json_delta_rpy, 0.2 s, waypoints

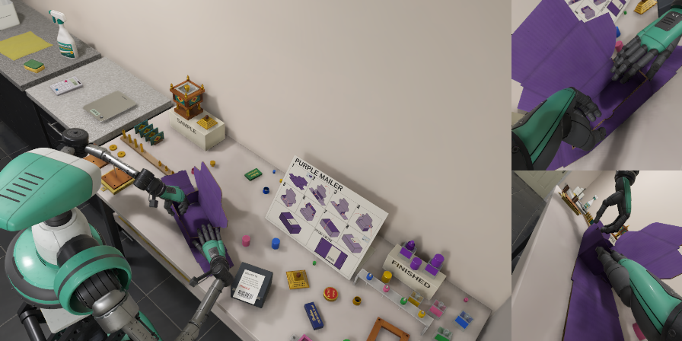R 466 -110 844, 31 38 -87, 17 88 44, 30, tips 56 104 75, 26 145 96, 5 153 102, -17 145 97, -40 121 87. L 435 75 929, -2 -1 -100, -93 36 1, 19, tips 15 -30 123, 19 -65 125, 3 -64 124, -12 -62 121, -28 -63 109. Base. Camera -49 -924 2267, 47 53 -71, 79 -62 5

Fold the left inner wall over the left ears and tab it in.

{"right": {"position": {"x": -1.5, "y": 0.6, "z": -11.3}, "rotation": {"roll": -2.4, "pitch": 0.8, "yaw": 0.6}, "grip": 0.30, "thumb": {"thumb_x": -1.0, "thumb_y": 0.0, "thumb_z": 0.0}, "index": {"index_x": 4.3, "index_y": -4.5, "index_z": 4.5}, "middle": {"middle_x": 0.0, "middle_y": 0.0, "middle_z": -0.1}, "ring": {"ring_x": -1.1, "ring_y": -4.7, "ring_z": 5.7}, "little": {"little_x": 1.6, "little_y": -0.8, "little_z": 0.9}}, "left": {"position": {"x": 7.0, "y": 18.2, "z": 23.7}, "rotation": {"roll": -1.0, "pitch": -1.5, "yaw": -6.0}, "grip": 0.30, "thumb": {"thumb_x": 0.0, "thumb_y": 4.7, "thumb_z": 0.7}, "index": {"index_x": 0.9, "index_y": -4.3, "index_z": 0.0}, "middle": {"middle_x": 0.1, "middle_y": -4.8, "middle_z": 1.0}, "ring": {"ring_x": 0.0, "ring_y": -8.1, "ring_z": 0.0}, "little": {"little_x": 0.0, "little_y": -8.0, "little_z": 0.0}}, "base": {"forward": 0.1, "left": 0.0, "turn_left": 0.0}}
